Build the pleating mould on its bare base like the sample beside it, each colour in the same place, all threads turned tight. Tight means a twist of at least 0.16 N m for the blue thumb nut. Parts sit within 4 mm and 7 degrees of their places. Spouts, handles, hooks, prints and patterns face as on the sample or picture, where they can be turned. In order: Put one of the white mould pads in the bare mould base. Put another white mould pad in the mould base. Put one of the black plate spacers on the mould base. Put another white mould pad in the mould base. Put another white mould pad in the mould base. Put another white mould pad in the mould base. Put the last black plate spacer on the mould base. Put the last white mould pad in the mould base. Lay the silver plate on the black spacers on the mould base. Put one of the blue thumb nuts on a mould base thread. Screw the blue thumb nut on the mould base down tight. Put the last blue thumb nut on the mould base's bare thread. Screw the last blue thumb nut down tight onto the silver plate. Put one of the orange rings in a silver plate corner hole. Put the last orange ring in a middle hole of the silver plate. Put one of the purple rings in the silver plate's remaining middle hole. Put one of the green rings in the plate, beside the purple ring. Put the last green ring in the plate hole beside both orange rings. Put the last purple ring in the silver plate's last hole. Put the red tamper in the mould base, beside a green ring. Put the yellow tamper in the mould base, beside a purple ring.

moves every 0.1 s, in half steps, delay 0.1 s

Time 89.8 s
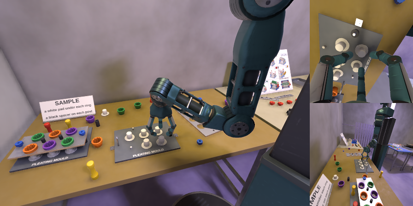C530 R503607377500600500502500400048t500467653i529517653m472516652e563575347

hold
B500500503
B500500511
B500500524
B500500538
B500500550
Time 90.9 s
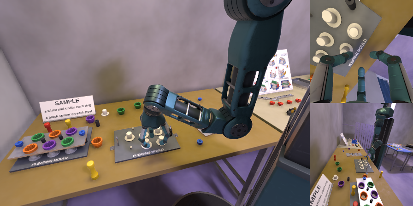C530 R493607357500600500529500404048t500467653i528516653m472516652e559575345

B500500581
B500500579
B500500576
B500500569
B500500560
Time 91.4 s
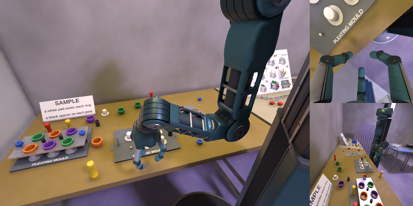C530 R489607335500600500556500417048t500467653i528516653m472516652e556575342

B500500550
B500500539
B500500526
B500500513
R498502502500502500500 B502500499
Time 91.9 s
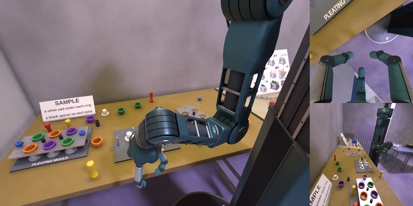C530 R489607323500600500567500426048t500467653i528516653m472516652e555575340

B507500483
B513500467
R499504502 B518499453
B523499441
B527498432
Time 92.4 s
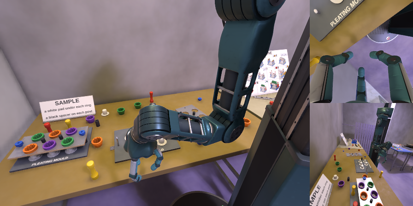C530 R484607333500600500559500419048t500467653i528516653m472516652e549575344

R499502503 B530498426
B531498423
B531498424
B529498427
B526498435
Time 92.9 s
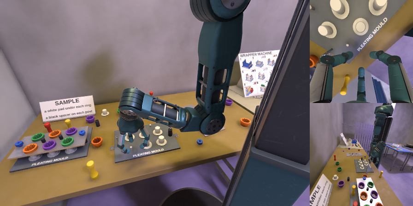C530 R473607362500600500536500407048t500467653i528516653m472516652e539575355

B522499445
B517499458
B511499472
B505500487
R502502496
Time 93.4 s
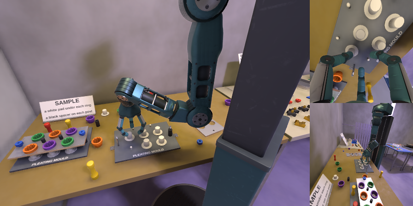C530 R470607380500600500520500402048t500467653i528516653m472516652e535575361

hold
R500502497
hold
hold
hold
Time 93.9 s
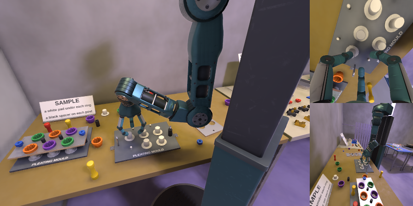C530 R470607379500600500520500402048t500467653i528516653m472516652e535575361

hold
hold
R497502503
R491500511
R477500529500502500500
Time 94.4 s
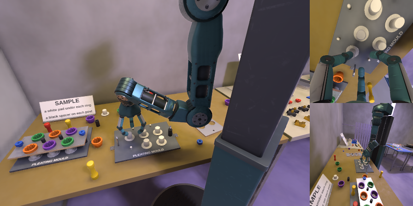C530 R470607380500600500520500402048t500467653i528516653m472516652e535575361

R461498549500506500500
R436496569500508500500
R416496583500508500500
R398498587500510500500
R387500584501510501500
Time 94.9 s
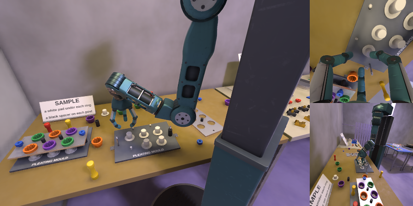C530 R458606393500600500516500401048t500467653i528516653m472516652e520574363

R378500574501512501500
R374504564501512501500
R379510548501510501500
R389518536501508501500
R416524520501506501500
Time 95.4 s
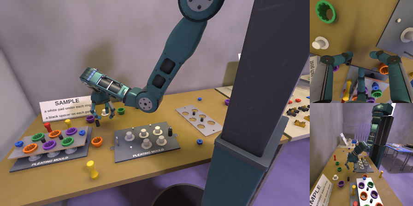C530 R425607412501600499505499400048t500467653i528516653m472516652e485561376

R444526510501504501500
R472524502
R489516499
hold
R499504499
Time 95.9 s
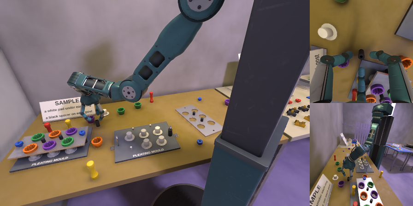C530 R414612415501600500503500400048t500467653i528516653m472516652e478556377

hold
hold
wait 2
R500516500t500504500i497498500m502499501
R500532500t500506500i495497500m503498501
R500540500t500506500
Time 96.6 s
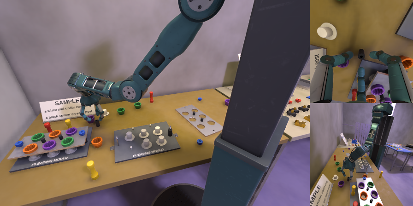C530 R414614415500600500503500400046t500469653i527516653m473516652e478556377

R499536501t500506500i495497500m505497500
R499522501t500506500i495497500m505497500
Rt500506500i495497500m505497500
R500502500501500501500t500506500i495497500m505497500
Rt500506500i495497500m505497500
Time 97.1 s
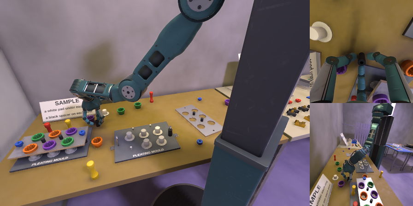C530 R414620415500600500503500400030t500478653i521512653m478513653e477555378

Rt500506500i495497500m505497500
Rt500506500i495497500m505497500
Rt500506499i494497499m506497499
Rt500501499i499499499m506497499
Rt500505497i493496496m506496496
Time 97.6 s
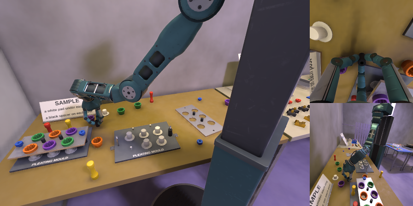C530 R414619415500600500503500400016t500485653i515509654m485509653e477556377

Rt500512494i485491491m514492492
Rt500514493i482490490m515491490
hold
hold
R504496499m514492492
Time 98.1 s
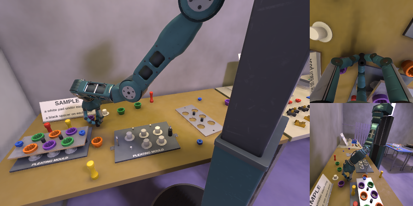C530 R414620415500600500503500400014t500486652i515508653m486508652e477556377

R510484496500498500500
R526460487500492500500
R545440475500488500500
R567430458500480500500t500513494i482489490m515491492
R583430443499474499500t500516492i479487487m518490489
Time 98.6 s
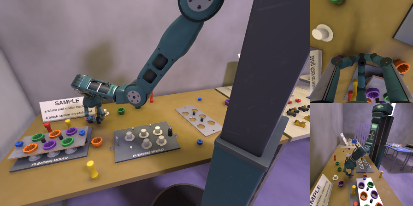C530 R420610411499600501509501400014t500486652i515508653m486508652e487563374

R594446425499468499500t500518491i477486486m520489488
R596468409499466499500i477486485
R592490397500464497500t500517491i477486485
R581500393500464497500i477486486
R564506401499468499500
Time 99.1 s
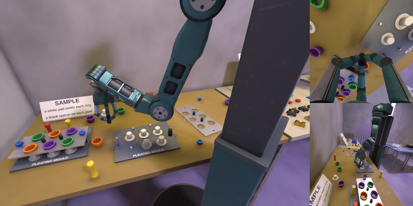C530 R443600390499600501537501407013t500487652i515508653m487508652e511573363

R546508414499474499500
R528508439499484499500i477486485
R516508464499490499500
R505506485t500515492i479486486m518490489
Rt500512494i483489490m514493493
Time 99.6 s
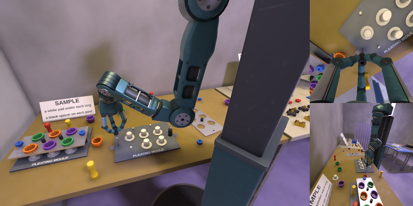C530 R453601373500600501552501415013t500487652i515508653m487508652e520574361

Ri483489490m514493493
Ri483489490m514493493
Ri483489490m514493492
Ri483489490m515493492
Ri483488490m515493492
Ri483488489m515493492
Ri483488489m515493492
Rt501512494i483488489m515493492
R499506501t501512494i483488489m515493492
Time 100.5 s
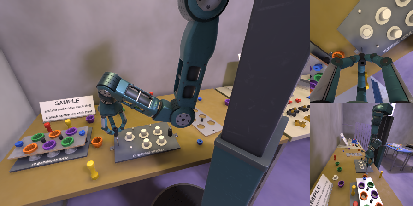C530 R452601373500600500552500415014t500487652i515508653m486508652e520574361

R499510501t501512494i483488490m515493492
R501512501t501512494i483488490m515493492
R501514501t501512494i483488489m515493492
R500514500t501512494i483488489m515493492
R500514500t501512494i483488489m515494492
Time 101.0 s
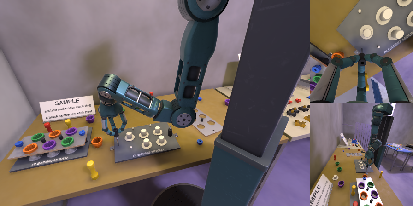C530 R452603373500600500552500415014t500487652i515508653m486508652e521574361

R500514500t501512494i483488489m515494492
R500510500t501512494i483488489m515494492
Rt501512494i483488489m515494492
Rt501512494i483488489m515494492
R500502500t501512494i483488489m515494492
Rt501512494i483488489m515494492
R500506500t501512494i483488489m515494492
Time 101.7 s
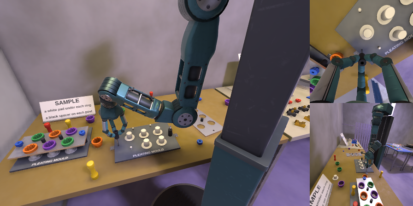C530 R452605373500600500552500415014t500487652i515508653m486508652e522575361

R500512500t501512494i483488489m515494492
R500526500t501512494i483488489m515494492
R500540500t501512494i483488489m515494492
R500548500t501512494i483488489m515494492
R500548500t501512494i483488489m515494493
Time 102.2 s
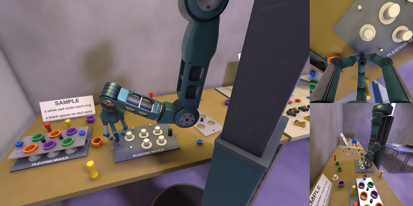C530 R452611373500600500552500415014t500487652i515508653m486508652e524575361

R500536500t501512494i483488489m514494493
R501524501t501512494i483488489m514494493
R500512500t501512494i483488489m515494492
Rt501512494i483488489m515494492
R500502500t501512494i483488489m515494492
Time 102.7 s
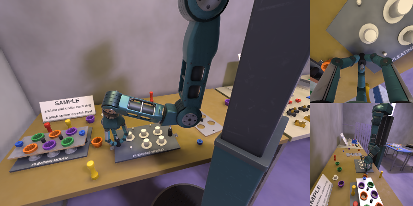C530 R452617373500600500552500415014t500487652i515508653m486508652e526575361

Rt501512494i483488489m514494493
Rt501510495i485489491m512495494
Rt500504498i494495497m505498498
R500500500t500499500i501500500m499500500
Rt500499500
Rt500499500i501501500m499501500
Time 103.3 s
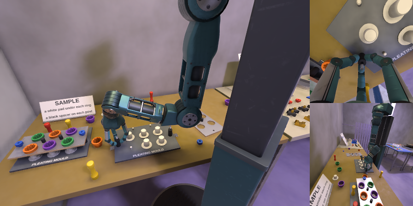C530 R452617373500600500552500415017t500485653i516509653m485509653e526575361

Rt500498500i501501500m498501500
Rt500495499i504502499m496502499
Rt500489499i508505499m492505499
R500500503t500485500i512507500m488507500
R497496506i509505500
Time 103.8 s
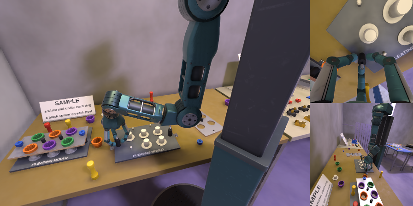C530 R452617374500600500552500415035t500474652i523513652m478513652e526575361

R491488517
R480476540m498501500
R466470566t500499500
R450476594
R440488612
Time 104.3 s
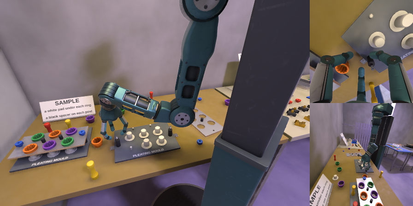C530 R446611386500600500552500415048t500468653i528516652m472516652e517574363

R435498624
R432502630
R432502633
R432502633
R433506629
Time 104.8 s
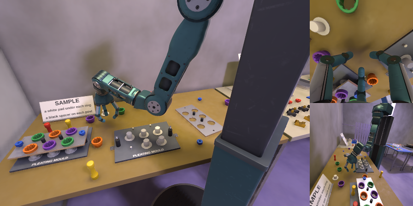C530 R429611419501600500552499415048t500467653i528516652m472516652e496567377

R435510622
R444512605
R455512582
R471510551
R483508526
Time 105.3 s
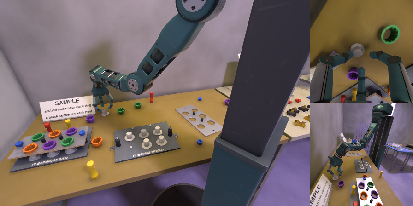C530 R416613443500600500552499415048t500467653i528516652m472516652e481552393

hold
R497502503
hold
hold
hold
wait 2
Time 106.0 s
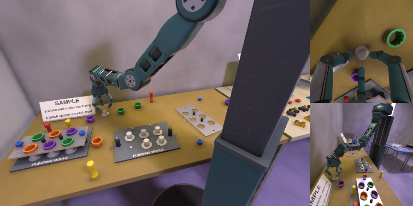C530 R415613445500600500552500415048t500467653i528516652m472516652e480551393

R500502497
hold
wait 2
R500508500t500505500i496498500m504498500
R501518499
R501532499t500505500i496498500m504498500
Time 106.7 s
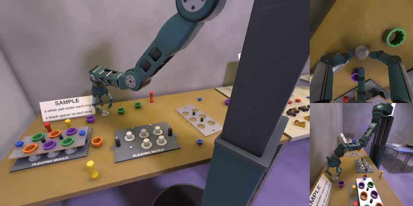C530 R415614444500600500552500415044t500470653i527515652m473515652e480552393

R501544499t500505500i496498500m504498500
R500538500t500505500i496498500m504498500
R500526500t500505500i496498500m504498500
R500512500499500501500t500505500i496498500m504498500
Rt500505500i496498500m504498500
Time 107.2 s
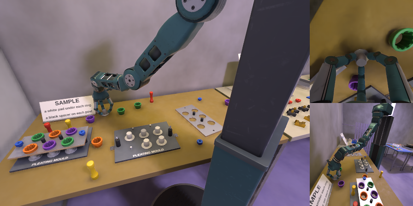C530 R415622444500600500552500415031t500477653i521512652m479512652e479550394

R501502501500500500500t500505500i496498500m504498500
Rt500505500i496497500m504497500
Rt500500499i499500500m502499500
Rt500506497i491495496m508495496
Rt500513494i483490491m516491491
